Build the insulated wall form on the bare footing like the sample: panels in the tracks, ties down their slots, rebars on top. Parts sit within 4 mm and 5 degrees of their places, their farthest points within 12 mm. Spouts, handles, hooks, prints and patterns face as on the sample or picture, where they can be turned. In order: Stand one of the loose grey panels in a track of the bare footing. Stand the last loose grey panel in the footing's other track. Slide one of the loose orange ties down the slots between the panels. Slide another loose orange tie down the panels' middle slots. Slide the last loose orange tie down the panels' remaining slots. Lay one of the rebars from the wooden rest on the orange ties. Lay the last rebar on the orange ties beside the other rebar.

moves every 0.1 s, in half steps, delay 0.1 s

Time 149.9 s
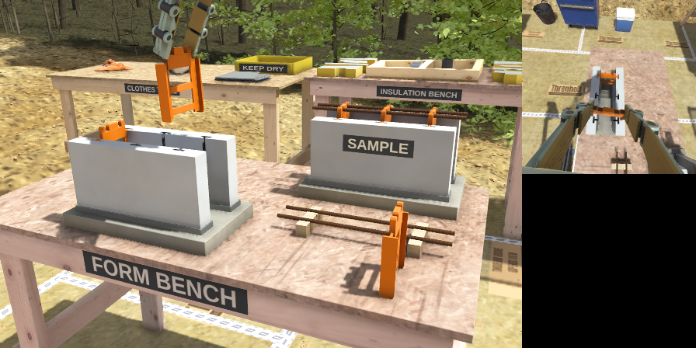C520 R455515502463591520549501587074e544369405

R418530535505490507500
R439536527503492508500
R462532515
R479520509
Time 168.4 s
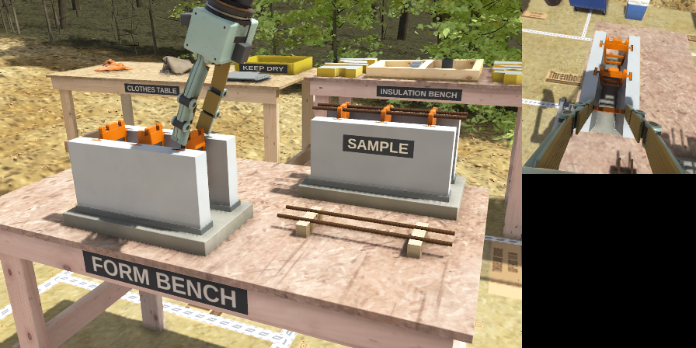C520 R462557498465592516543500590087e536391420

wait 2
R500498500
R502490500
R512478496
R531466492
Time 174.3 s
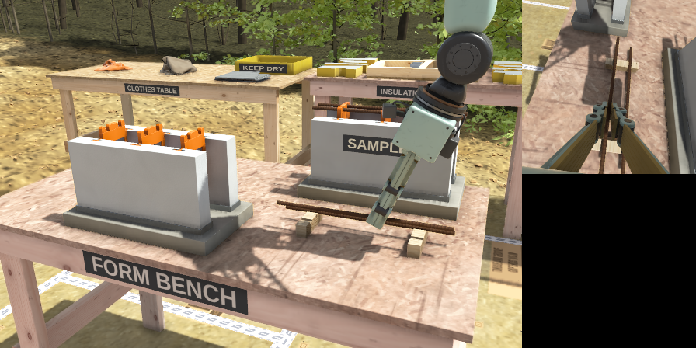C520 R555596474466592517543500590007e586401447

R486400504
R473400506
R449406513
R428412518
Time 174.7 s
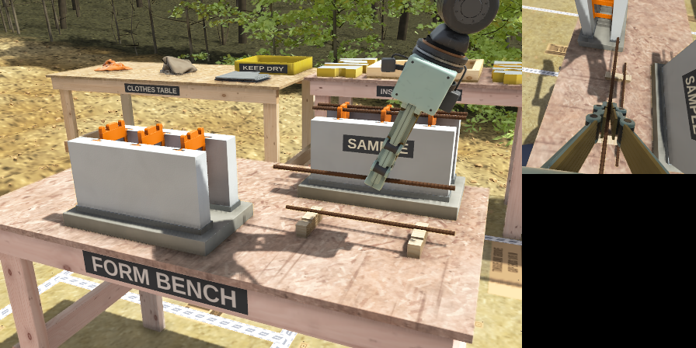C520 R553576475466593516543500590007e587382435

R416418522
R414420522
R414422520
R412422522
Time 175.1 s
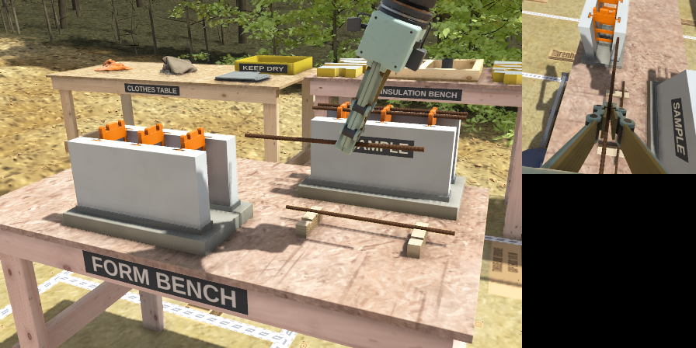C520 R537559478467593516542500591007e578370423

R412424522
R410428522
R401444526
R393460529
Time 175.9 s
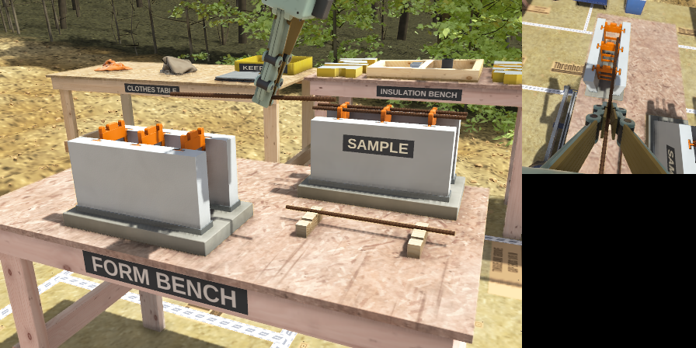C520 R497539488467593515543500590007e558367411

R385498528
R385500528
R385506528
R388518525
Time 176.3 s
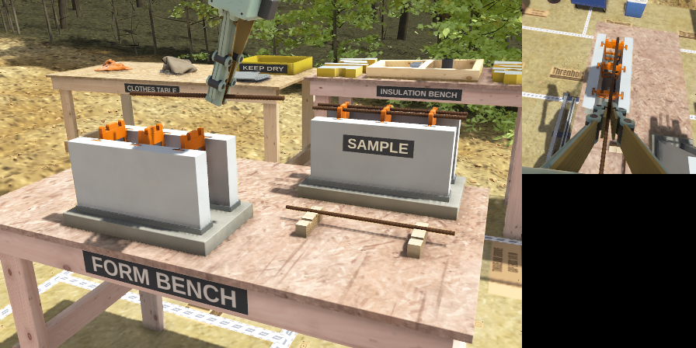C520 R473539494468593515543500590007e545375412

R392534525
R402546524
R422546519
R441538512
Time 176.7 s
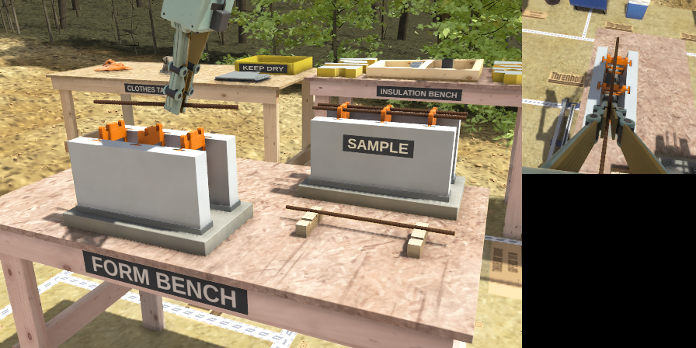C520 R452545499468594515543500590007e532388415

R467524507
R484514504
R498508500
R500508500
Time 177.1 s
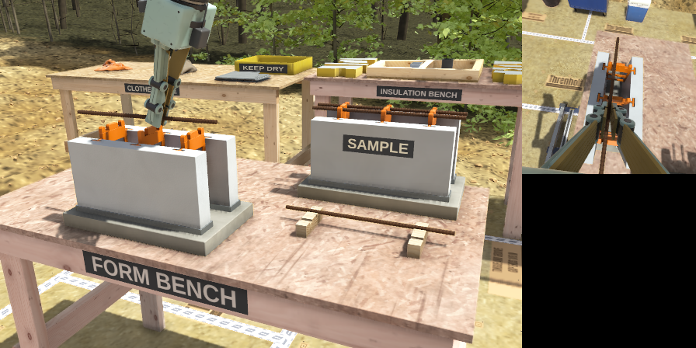C520 R443551501467593516543500590007e527395417

hold
R502502500
R502500500
hold
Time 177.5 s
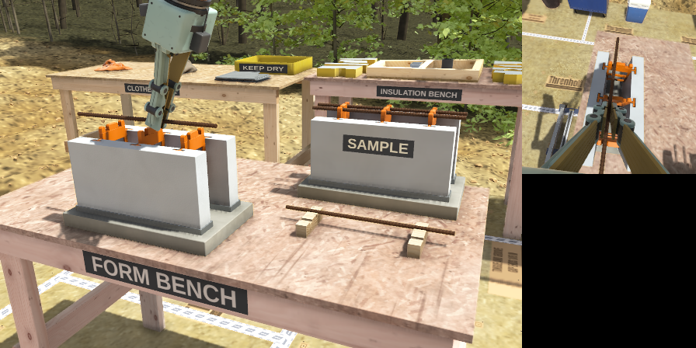C520 R443552501466593516543500590007e527396417

hold
hold
R500502500
R502508500
R502512500500498502500
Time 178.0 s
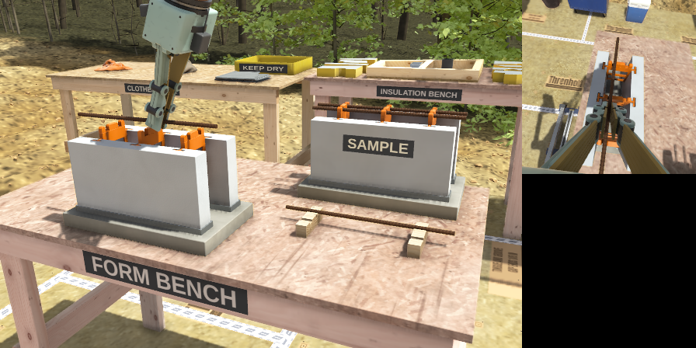C520 R443553501466593516543500590007e527396418

R502514498
R502514500
R502514500
R500512500
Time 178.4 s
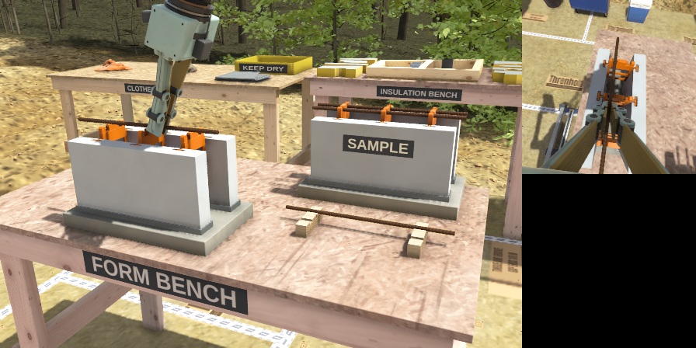C520 R444556501465592516542500591007e526398419

R500512500
R500512500
R500508500
R500504500
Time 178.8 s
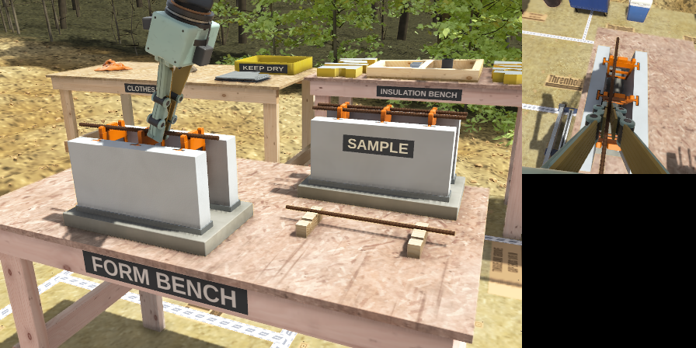C520 R444559501465592516542500591007e526400419

hold
hold
hold
R500500500500500500512
hold
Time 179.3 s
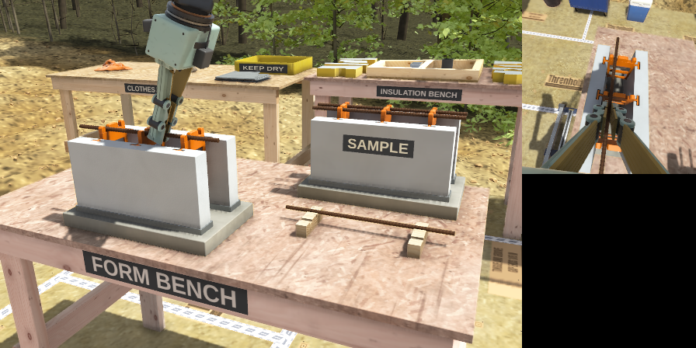C520 R444560501465592516542500591007e526400420

hold
hold
hold
hold
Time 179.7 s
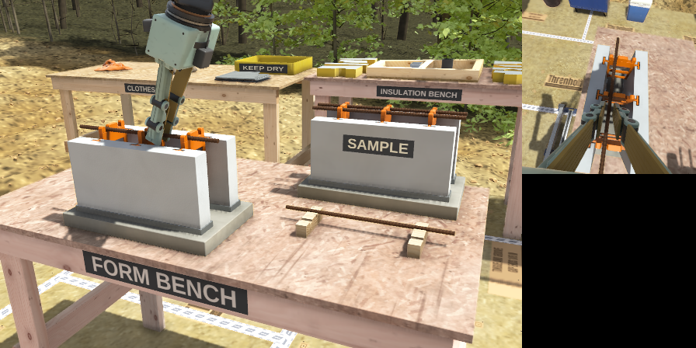C520 R444560501465592516542500591020e526400420

R500498500
R502492500
R506478499500500500510
R522454497
R540432495
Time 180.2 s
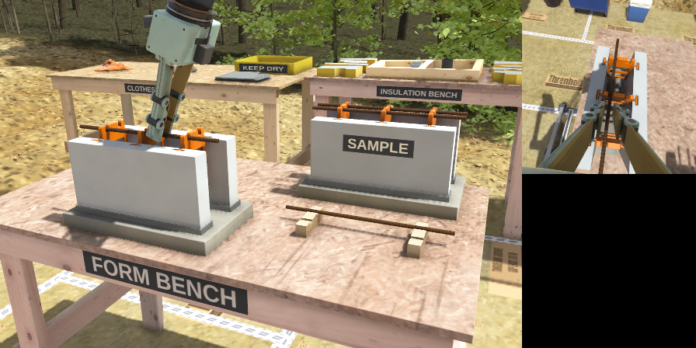C520 R445557501465592516542500591020e526399419

R565428491
R585442488
R601464486
R609480485
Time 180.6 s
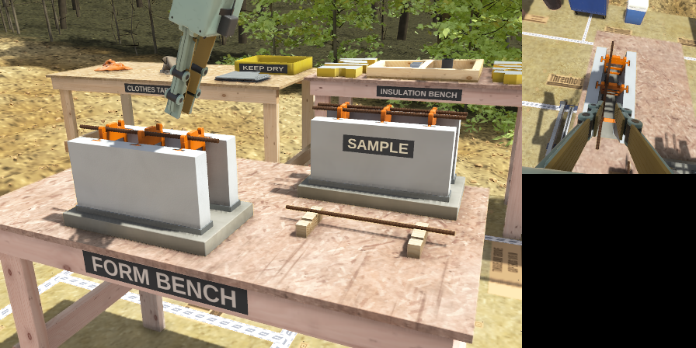C520 R456545499465592517542499591030e536385415

R611494485
R611502485
R611506485
R611510485
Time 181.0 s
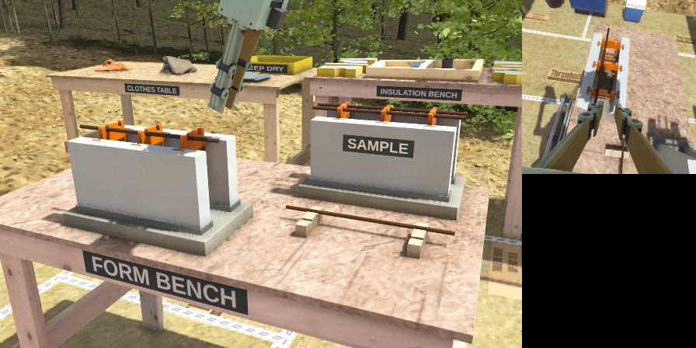C520 R482542496464592517542499591030e549376415

R607528483
R601546484
R593564485
R589570486
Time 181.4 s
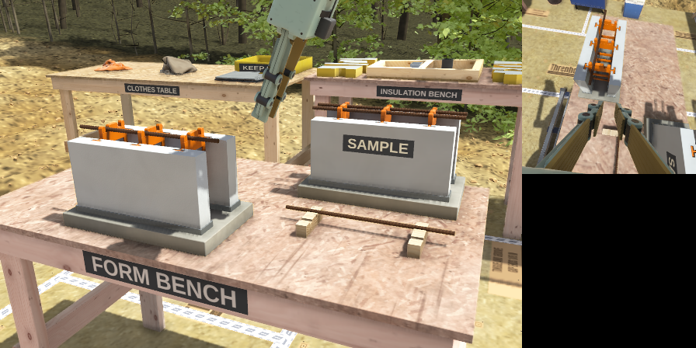C520 R503548493464592517542500591030e560372418

R587574486
R585576488
R585576488
R585574486
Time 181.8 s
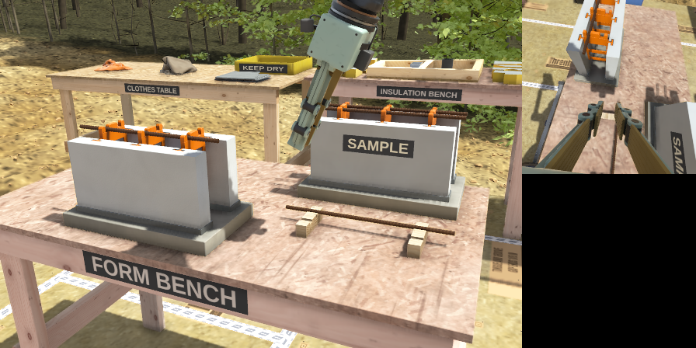C520 R520563491465592516542500591030e568379427

R585572486500502498500
R585574486
R585574488
R585574486
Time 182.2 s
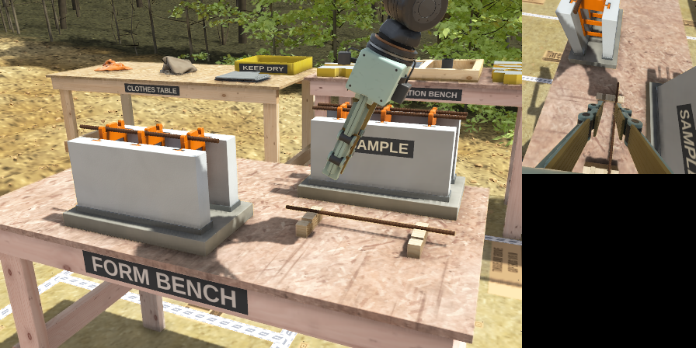C520 R538578489465592516543500590030e576387436

R583570489
R581568489
R567558489
R552544493
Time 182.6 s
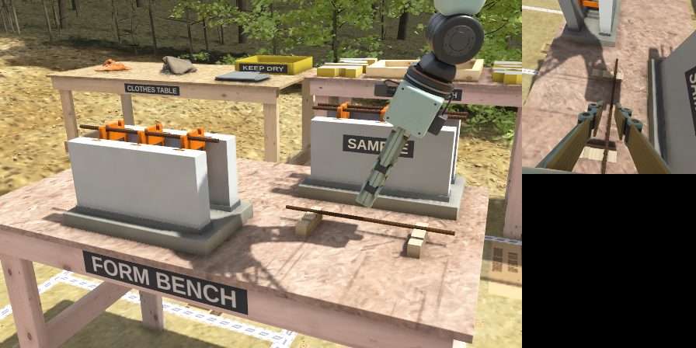C520 R555593486465592516543500590030e588398446

R530526496
R516512500
hold
hold
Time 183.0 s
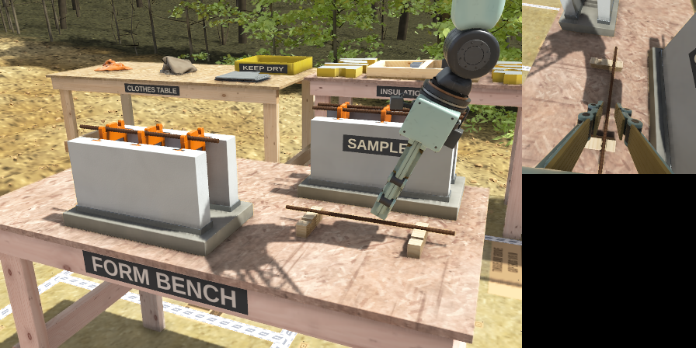C520 R561598485465592516543500590030e593404450

hold
hold
R500512498
R498526498
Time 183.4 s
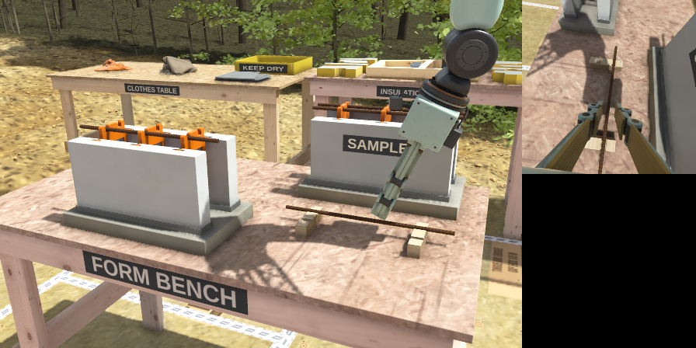C520 R560598485465592516543500590030e593404450

R498536500
R500536500
R502528500
R500520500
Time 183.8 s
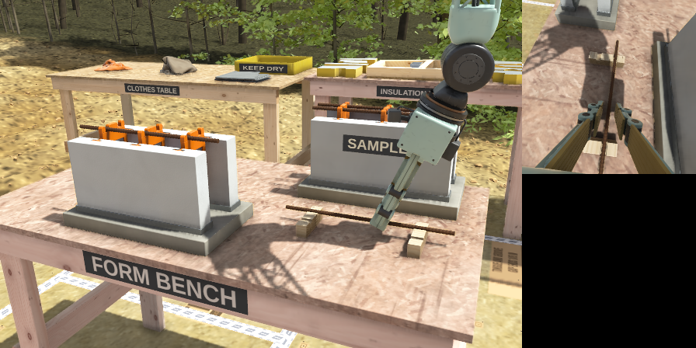C520 R560605485466592516543500590030e592409452

hold
hold
R500500500
R500500498500500500470
hold
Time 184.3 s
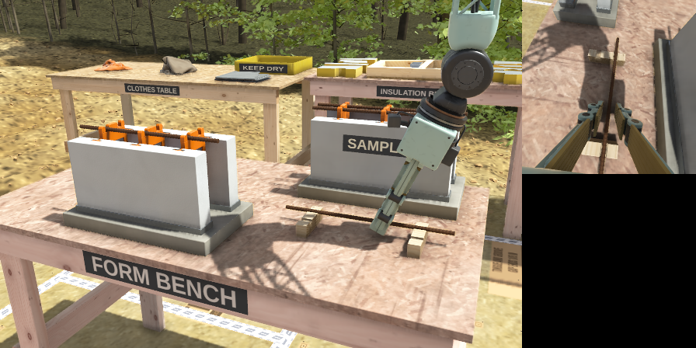C520 R560606485465592516543500590030e592412454

R500500500
hold
hold
hold
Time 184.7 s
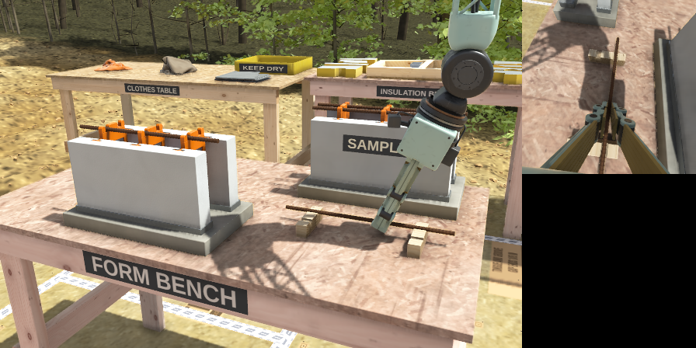C520 R560606485465592516543500590008e592412454

hold
hold
hold
hold
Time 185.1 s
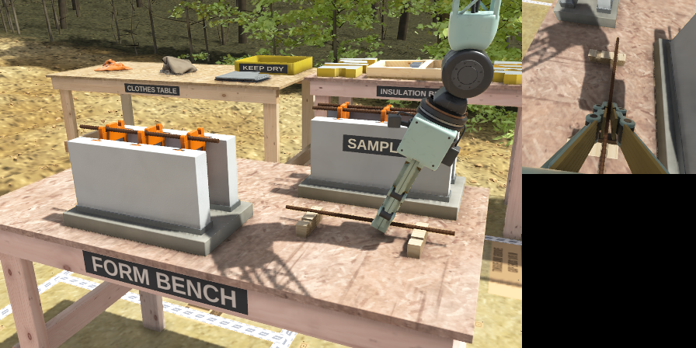C520 R560606485465592516543500590007e592412454

R498490500
R500474500
R500444500
R500420500
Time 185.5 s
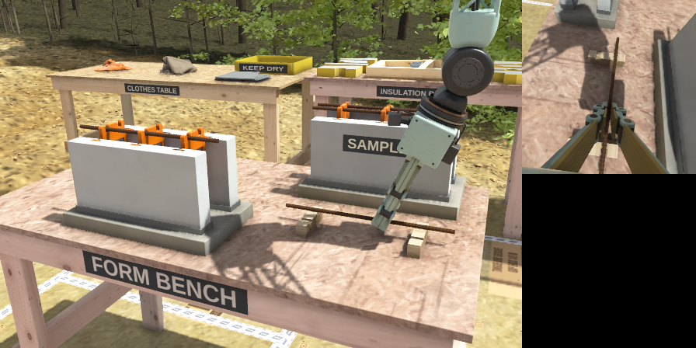C520 R560604485466592516543500590007e592410453

R500406500
R498402500
R488404502
R475404506
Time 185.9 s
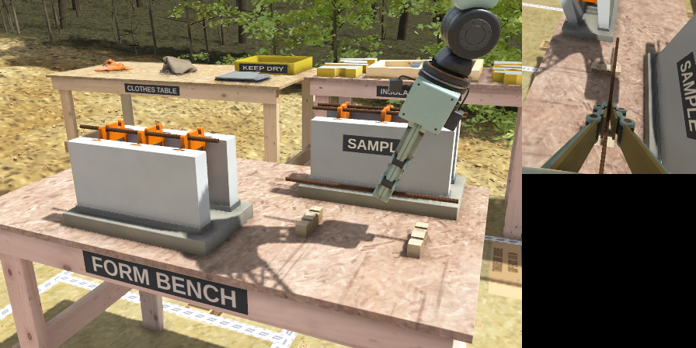C520 R560587485466593517543499590007e593393444

R451410513
R432416517
R416422520
R412424520
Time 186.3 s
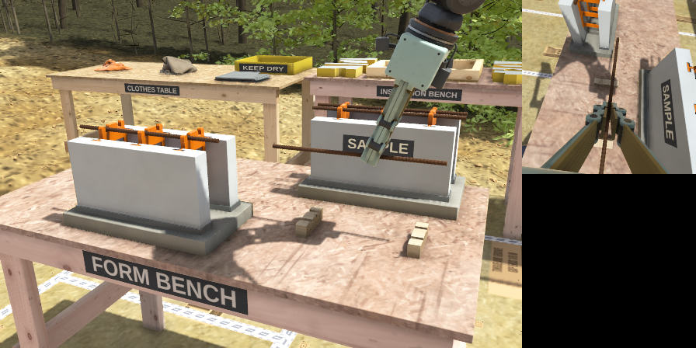C520 R551568487466593516543500590007e588379433

R412422520
R412424520
R410430520
R404438523
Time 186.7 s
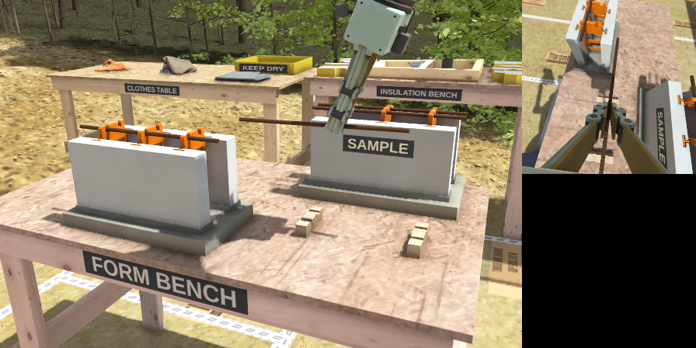C520 R533553491467593516543500590007e578371423

R399458526
R390474525
R386488526
R386494526
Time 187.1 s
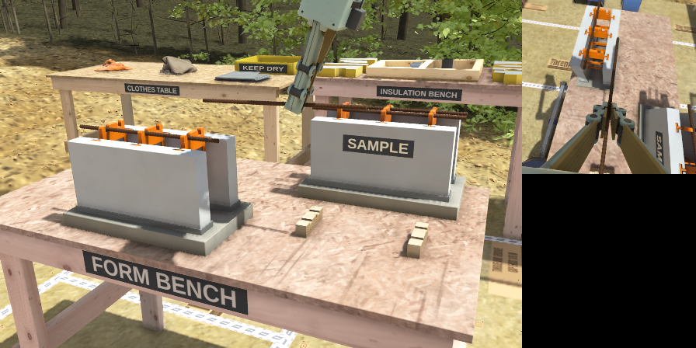C520 R513544496467593515543500590007e567370419

R387498528
R385498528
R384498526
R384498524
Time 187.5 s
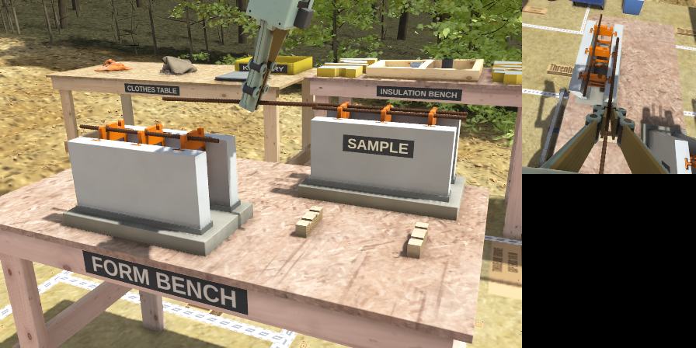C520 R490544501467593515543500590007e554377419

R384498526
R386502526
R392514525
R402526522
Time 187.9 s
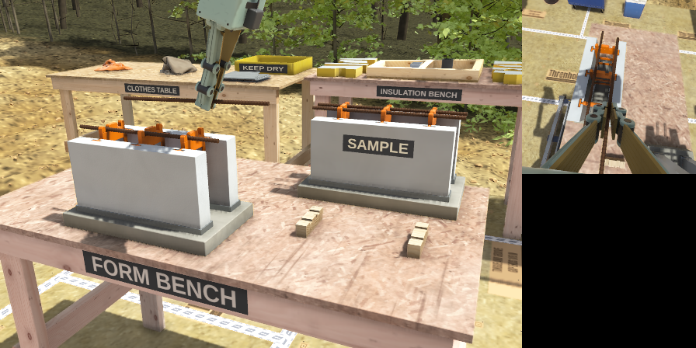C520 R467544506468593515543500590007e541386420

R422530517
R443528512
R467520507
R482512504
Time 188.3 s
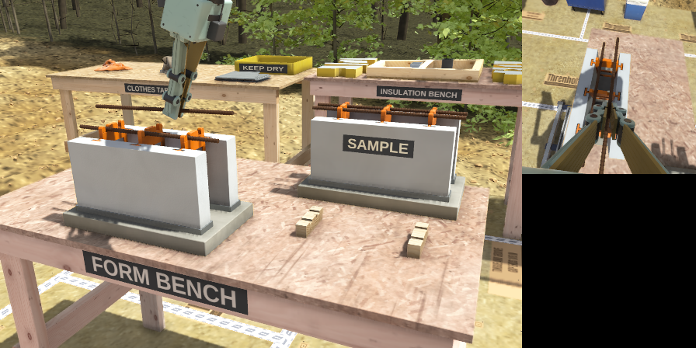C520 R450549510467593515543500590007e531397422

R496506501
R502506500
R502508500
hold
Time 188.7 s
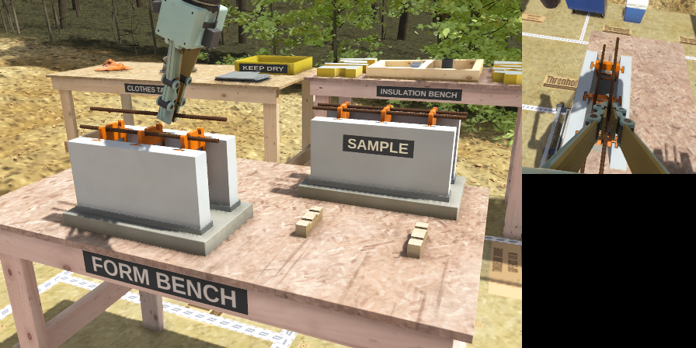C520 R448552511466593516543500590007e530399422

hold
hold
R502504500
R502510498
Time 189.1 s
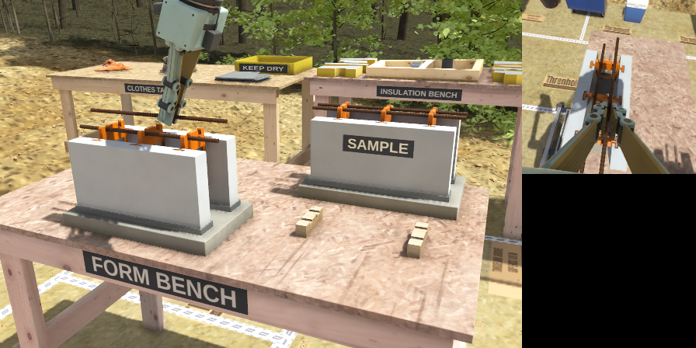C520 R448552511466593516543500590007e530400423

R504514497
R502514500
R502514500
R500514500
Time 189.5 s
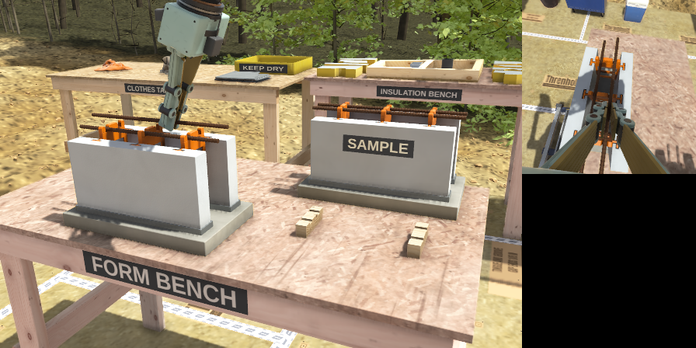C520 R448555510466592516543500590007e530401423

R500512500
R500512500
R500512500
R500508500
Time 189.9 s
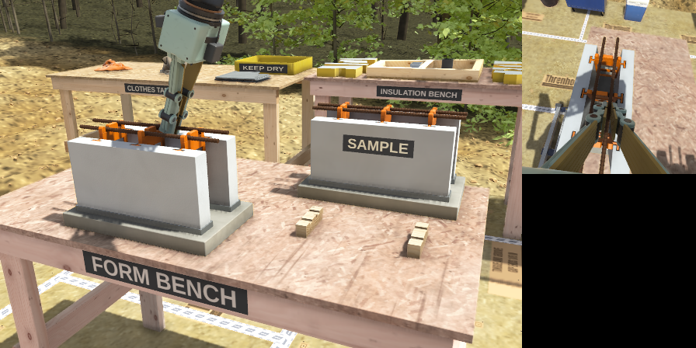C520 R448559510466593516543500590007e529403424

R500504500
hold
hold
hold
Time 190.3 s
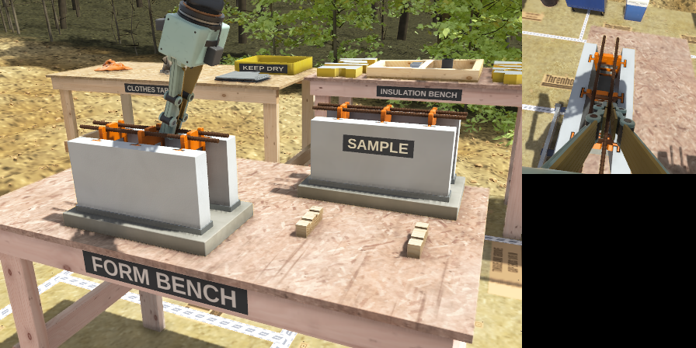C520 R448560511465592516543500590007e529404424

hold
hold
R502500500500500500512
hold
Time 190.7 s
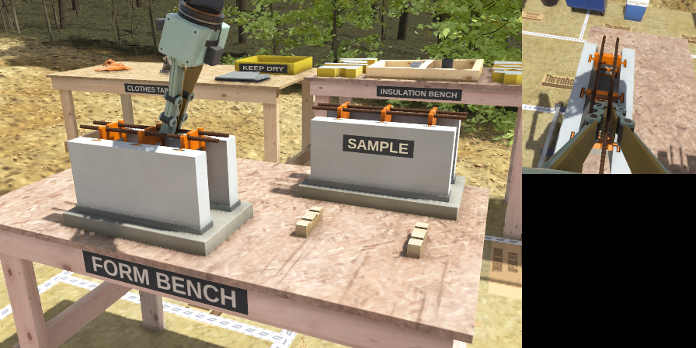C520 R448560511466593516543500590007e529404424

hold
hold
R500496500
R502484498
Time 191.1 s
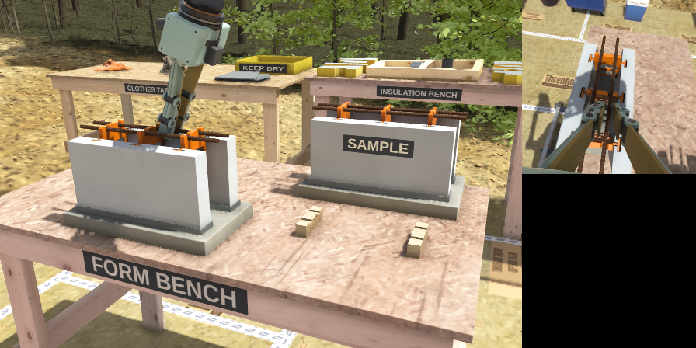C520 R448560511466592516543500590020e529404424

R513458492
R530428486
R544412480500500500531
R547418477
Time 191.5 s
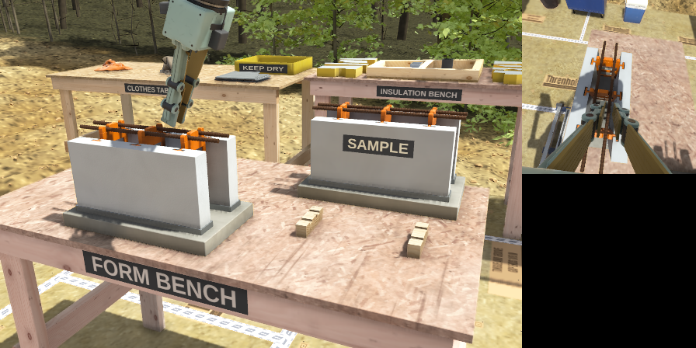C520 R452549509465592517543500590020e532397422

R540442480
R527468488
R513488494
hold
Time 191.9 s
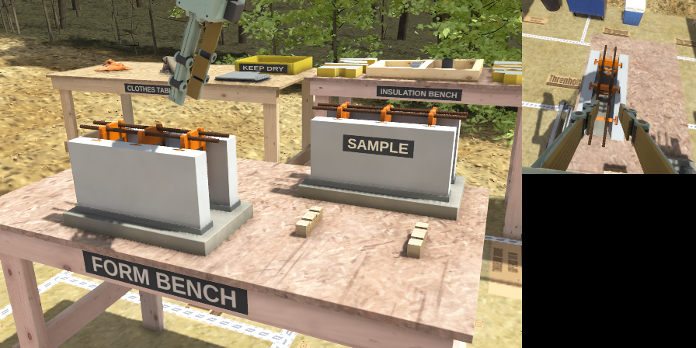C520 R459539505465592517543500590050e539384417

hold
hold
hold
hold
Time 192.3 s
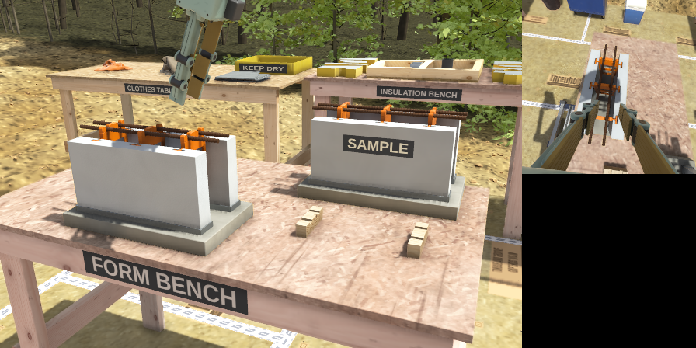C520 R460538505466592516543500590050e539384417

hold
hold
hold
hold
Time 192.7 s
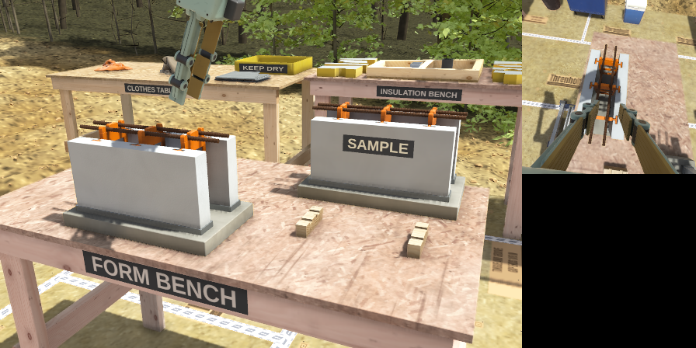C520 R460538505466592516543500590050e539384417

hold
hold
hold
hold
